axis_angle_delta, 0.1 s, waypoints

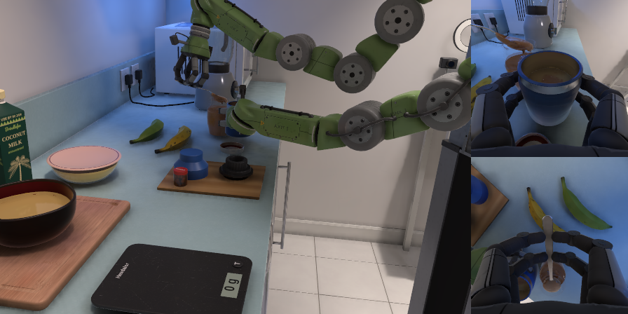R 579 -488 169, 24 14 -96, 41 -91 -4, 7, tips 18 -12 130, 18 11 130, -18 10 131, -18 -10 131. L 422 -457 78, -16 -95 -27, -99 17 0, 76, tips 19 46 146, 18 -46 146, -18 -47 147, -18 48 147. Base. Camera 745 843 437, -22 -91 -34, -97 22 4

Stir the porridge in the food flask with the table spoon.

right position: 0.4 0.3 -2.0; rotation: -0.45 0.89 0.00 14.6; gripper: 0.0; thumb: 0.0 0.2 -0.1; index: 0.0 -0.6 -0.4; middle: 0.0 -0.3 -0.2; ring: 0.0 0.5 -0.4
left position: 0.0 0.0 0.1; gripper: 6.2; thumb: 0.0 -3.1 -0.5; index: 0.0 4.8 -1.4; middle: 0.0 4.8 -1.3; ring: 0.0 -4.9 -1.3
base: 0.0 0.0 0.0
